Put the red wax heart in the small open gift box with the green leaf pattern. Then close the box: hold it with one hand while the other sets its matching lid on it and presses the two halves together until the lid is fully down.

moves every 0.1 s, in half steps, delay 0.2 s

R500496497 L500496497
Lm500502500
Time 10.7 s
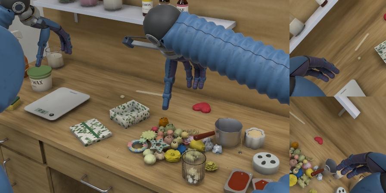C528 R522614463500600500556500583116t515473639i523611642m506611642r489611637e598587361 L422620547500600500444500417116t515527639i523389642m506389642r490388637e316641496

Li497500500m499521499r500512501
Li495500500m499554482r499551491
Li493500500m500567458r500572464
Lm501549444r502560437
Lr502527446
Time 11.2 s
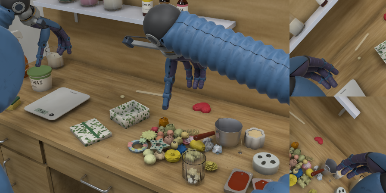C528 R522614463500600499556500583116t515473639i523611642m506611642r489611637e598587361 L422620547500600500444500417095t515527639i518389642m505445622r489442625e316641496

hold
Lm500501495r501500492
hold
hold
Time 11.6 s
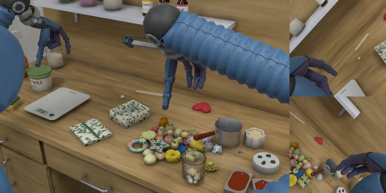C528 R522614463500600499556500583116t515473639i523611642m506611642r489611637e598587361 L422620547500600500444500417085t515527639i515389642m506466582r491469571e316641496

Rr500488501
Rr499450491
Ri501500500r500428464
Rr502440437
Rr502473446
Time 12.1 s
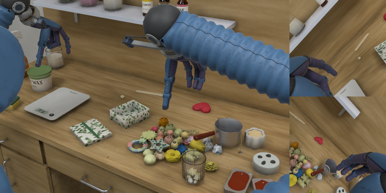C528 R522614463500600499556500583116t515473639i523611642m506611642r489575634e598587361 L422620547500600500444500417084t515527639i515389642m506466581r492469571e316641496

hold
Rr501500492
R500498497
R502504506502494499500t500503501i500496500m500496500
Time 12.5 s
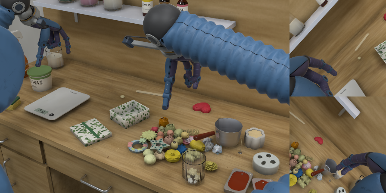C528 R522614463500600500556500583116t515473639i524611642m506611642r491532572e598587361 L422620547500600500444500417084t515527639i515389642m506466581r492469571e316641496

R505514521502486499500t500507502i500493500m500493500
R511528542500474497500t500509502i500491500m500490500
R517540560501462494500t500511502i500490500m500490500
R519548573504456492500t500509503i500490500m500489500e499544518
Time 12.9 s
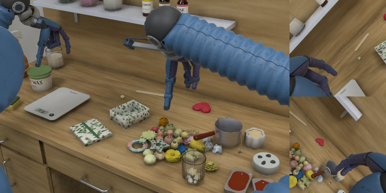C528 R522617466501600500549500587113t515477640i524605642m506605642r491531571e599590362 L422620547500600500444500417084t515527639i515389642m506466581r492469571e316641496

R518552579505452494500t500508501i500495500m500495500e497544520
R517552581505450494500t500505500i499500500m501500500
R520554582504448492500t500506499i500499500m500499500r500500499
R520554582504448492500t500499499i500498500m500498500r499500500
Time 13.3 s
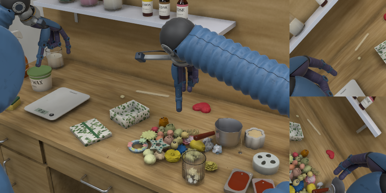C528 R526628483506600502518497598089t515490644i524595642m506595642r491531571e598599366 L422620547500600500444500417084t515527639i515389642m506466581r492469571e316641496

R520554582505450494500t500502503r500500499
R520554582505450494500t500509504i500495500m500494500r500501497e482544540
R521554583505450494500t500517504i499492500m500491499r500500496e477540547
R520554585505448494500t500497497i500501500m500501500r500500501e472544553
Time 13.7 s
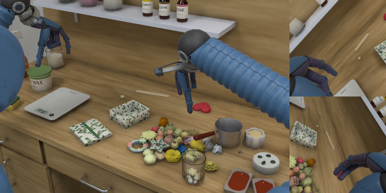C528 R531640502510599507479495598087t515491644i524593642m506593642r491531570e595608373 L422620547500600500444500417084t515527639i515389642m506466581r492469571e316641496

R520556582505448494500t500491496i500504500
R520554582504450492500t500489495r500500503
R520552582504450492500
R522552581505450494500
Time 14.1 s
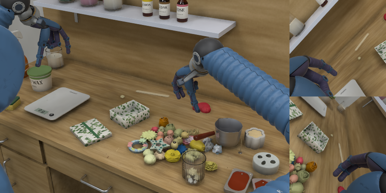C528 R535653521511599513444495583085t515492643i523593642m506592642r491532570e589617385 L422621547500600500444500417084t515527639i515389642m506466581r492469571e316641496

R525554581505452494500
R529550583504458492500e422532590
R531546584504464492500e413518594
R536538580504474495500e406508591
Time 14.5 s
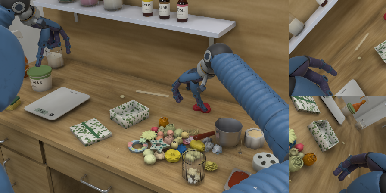C528 R540665540509598519418497557088t515490641i523593642m506593642r491532570e575626401 L422620547500600500444500417084t515527639i515389642m506466581r492469571e316641496

R539532573502484496500
R540522565502490496500
R534516550
R529510536
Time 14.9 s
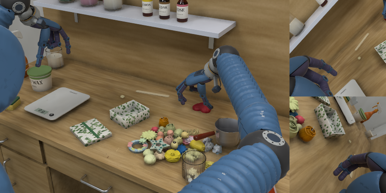C528 R548674558508597522409498541088t515490641i523593642m506593642r491532570e555626419 L422620547500600500444500417084t515527639i515389642m506466581r492469571e316641496

R517502517
hold
hold
hold
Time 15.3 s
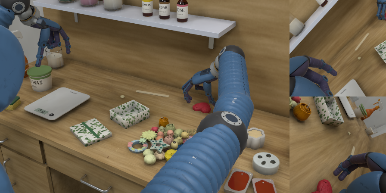C528 R552677565508597522408498540088t515490641i523593642m506593642r491532570e543623428 L422621547500600500444500417084t515527639i515389642m506466581r492469571e316641496

L500496497
hold
R496496495
R496502495
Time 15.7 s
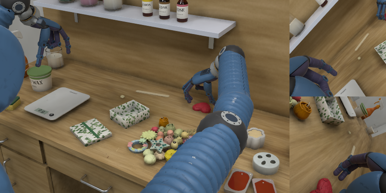C528 R553677565509597523409499540088t515490641i523593642m506593642r491532570e543623428 L422620547500600500444500417084t515527639i515389642m506466581r492469571e316641496

R495506494
R495506494
R495506494
R495506494
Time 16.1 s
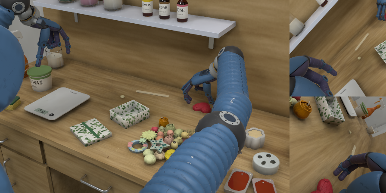C528 R552678565509597523409499540088t515490641i523593642m506593642r491532570e542624428 L422621547500600500444500417084t515527639i515389642m506466581r492469571e316641496

R498506494
R498506494
R500506493
R500506493
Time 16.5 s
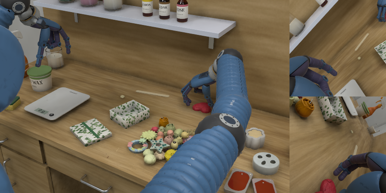C528 R552681565509597523409499540088t515490641i523593642m506593642r491532570e542625428 L422620547500600500444500417084t515527639i515389642m506466581r492469571e316641496

R498506494
R497506492
R498494491
R500494493
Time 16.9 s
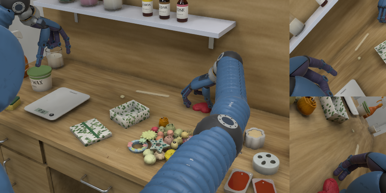C528 R552682565509597523409499540088t515490641i523592642m506593642r491532570e541626428 L422620547500600500444500417084t515527639i515389642m506466581r492469571e316641496

Ri501500500
hold
hold
hold
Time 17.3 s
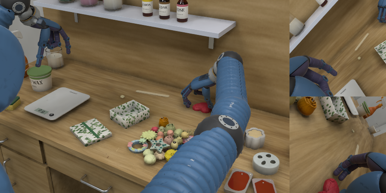C528 R552682565509597523409499540088t515490641i524593642m506593642r491532570e542626428 L422620547500600500444500417084t515527639i515389642m506466581r492469571e316641496

Rt500503500i500497500m500497500
Rt500505500i500495500m500495500
Rt500505501i500495500m500495500
Rt500505501i500495500m500495500
Rt500505501i500495500m500495500
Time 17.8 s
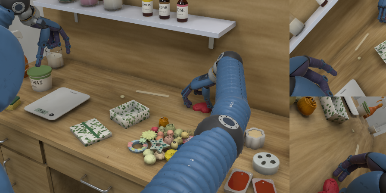C528 R552682565509597523409499540079t515495642i524589642m506589642r491532570e542626428 L422620547500600500444500417084t515527639i515389642m506466581r492469571e316641496

Ri500495500m500495500
Rt500505501i500495500m500495500
Rt500505501i500495500m500495500
Rt500505501i500495500m500495500
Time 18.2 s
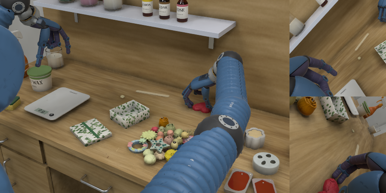C528 R552682565509597523409499540068t515500643i524584642m506582642r491532570e542626428 L422620547500600500444500417084t515527639i515389642m506466581r492469571e316641496

Rt500499500i500495500m500495500
Ri500495500m500500499
Rt500503500i500499500m500499499
Rt500508502m500499500r500500497
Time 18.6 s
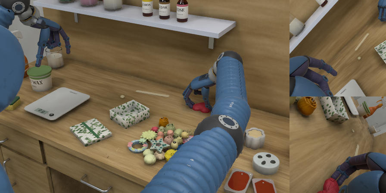C528 R552682565509597523409499540063t515500643i524579642m506579642r491532570e542626428 L422620547500600500444500417084t515527639i515389642m506466581r492469571e316641496

Rm500498500r500500496
R494496492500504500500t500506501i500499500m500497500
R485496483500514500500i500497499m500496499r500501496
R478496477500524500500
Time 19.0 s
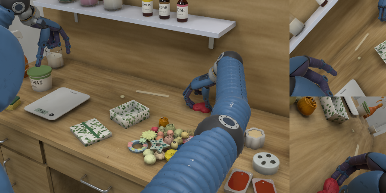C528 R551682565509597522409499542061t515504644i524580642m506579642r491532567e543626427 L422620547500600500444500417084t515527639i515389642m506466581r492469571e316641496

R475496473500532500500i500497500r500501497
R473494477500534500500r500501497
R477494482500534500500
R482496486503536500500e527492483
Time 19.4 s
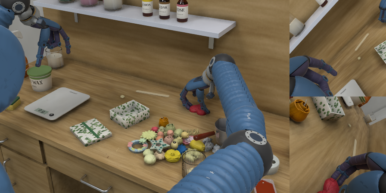C528 R547682560515597519420500561060t515503643i524579642m506579642r491533563e558631416 L422620547500600500444500417084t515527639i515389642m506466581r492469571e316641496

R485496486503536500500
R488496487501536502500
R486496488501536502500
R488496491500536500500t501505501i499496499m500497500
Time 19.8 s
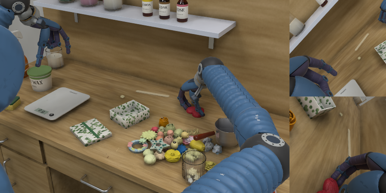C528 R543682558519597515440499580059t515504643i524579642m506578642r491533561e565628411 L422620547500600500444500417084t515527639i515389642m506466581r492469571e316641496

R488496491500536500500
R488496491500536500500
R490496490500536500500e493484508
R490496490500536500500e489482513
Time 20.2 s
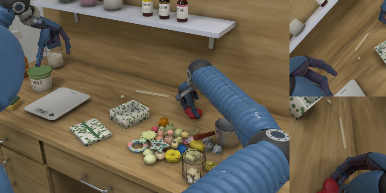C528 R541682556523597510464499593059t515504643i524579642m506577642r491533561e567624410 L422620547500600500444500417084t515527639i515389642m506466581r492469571e316641496

R490496490500536500500
R488496491500536500500
R490496493500536500500
R490496493502536499500
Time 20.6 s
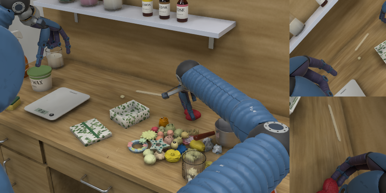C528 R539682554524597503490499600059t515504643i524579642m506577642r491533561e566620411 L422620547500600500444500417084t515527639i515389642m506466581r492469571e316641496

R491496492502536499500
R491496492500536500500e474494522
R491496492500536500500
R490496490499536498500
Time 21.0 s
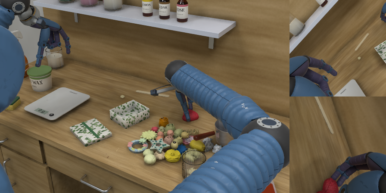C528 R537682553524597497518499598059t515504643i524579642m506577642r491533561e563619414 L422620547500600500444500417084t515527639i515389642m506466581r492469571e316641496

R491498492499536498500
R491498492500536500500
R491498492500532500500
R495496494500524500500e471500521
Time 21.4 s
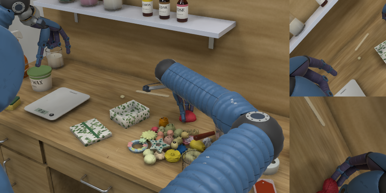C528 R535682551522597490544499590059t515504643i524579642m506577642r491533561e558618418 L422620547500600500444500417084t515527639i515389642m506466581r492469571e316641496

R496496495500516500500
R498498494499510498500t500503501i500498500m500499500
R499498496t500501500i500499500m500499500
R500496497500502500500t500499500i500501500m500501500
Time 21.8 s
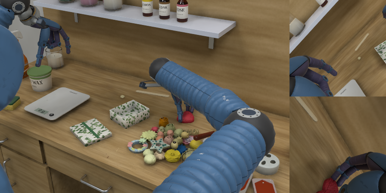C528 R534682550521597487556499583058t515504643i524579642m506577642r491533561e555617420 L422620547500600500444500417084t515527639i515389642m506466581r492469571e316641496

R500498497
Rt500498500i500501500m500502500
Ri500501500
Rt500495499i500505500m500505500
Rt500493498i500509500m500511500r500499504
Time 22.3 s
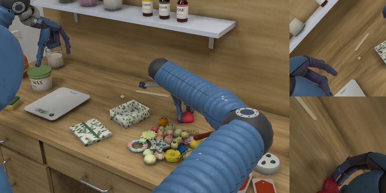C528 R534682550521597487556499583063t515502643i524580642m506579642r491533561e555617420 L422620547500600500444500417084t515527639i515389642m506466581r492469571e316641496

Ri500507500m500509500r500498506
Ri500503500m500504500r500499507
Rr500499505
hold
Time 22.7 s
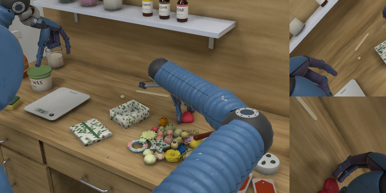C528 R534682550521597487556499583077t515497642i524588642m506589642r491532567e555618420 L422620547500600500444500417084t515527639i515389642m506466581r492469571e316641496

R500488497
R502472496501498502500
R505466496505492506500
R508474494508486514500
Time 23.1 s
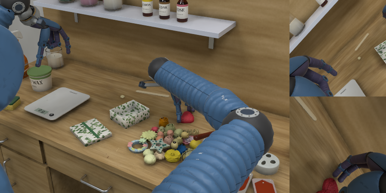C528 R534680550521597487556499583076t515497642i524588642m506588642r491531570e555617420 L422621547500600500444500417084t515527639i515389642m506466581r492469571e316641496

R510486493510482520500
R512492493511480522500r500500501
R511494495510482520500e530520470
R508494494510486517500
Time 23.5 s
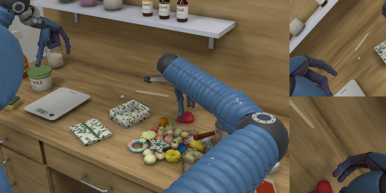C528 R536677550509599496545500589076t515497642i524588642m506588642r491531570e564619413 L422620547500600500444500417084t515527639i515389642m506466581r492469571e316641496

R506494495507484512500
R502496496504476505500
R500496497501464502500
R500496497500450500500
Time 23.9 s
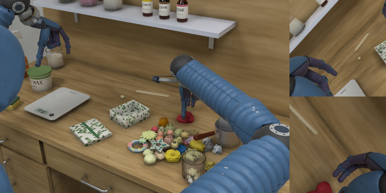C528 R536676550501600501532499595076t515497642i524588642m506588642r491531571e569621408 L422620547500600500444500417084t515527639i515389642m506466581r492469571e316641496

R500498497500440500500 L500496497
R500496497500436500500e496520501
R503496498498436501500
R503494498498436501500
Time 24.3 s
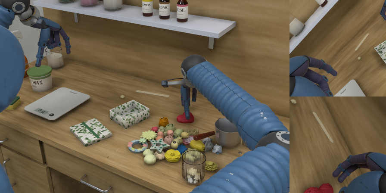C528 R536677549501600501490499599076t515497642i524588642m506588642r491531571e571624406 L422620547500600500444500417084t515527639i515389642m506466581r492469571e316641496

R500498497500436500500
R500496497500436500500
R499498496500434500500
R500498497500434500500e444506549
